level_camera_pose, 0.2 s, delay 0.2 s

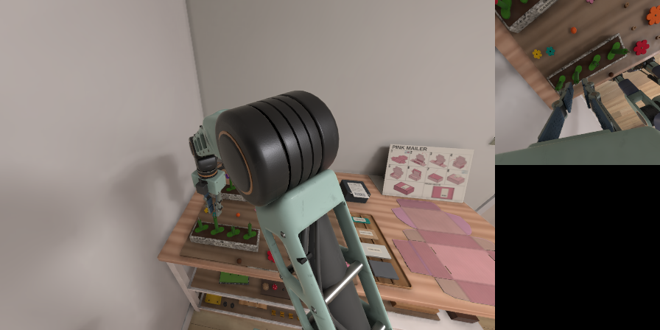R -128 512 424, 0 100 0, 91 0 -42, 23. Base. Camera 720, 0 58 82, 100 0 0
R468628356500600500591500458023 B500500500

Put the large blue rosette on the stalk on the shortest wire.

R486627354500600501580500439023
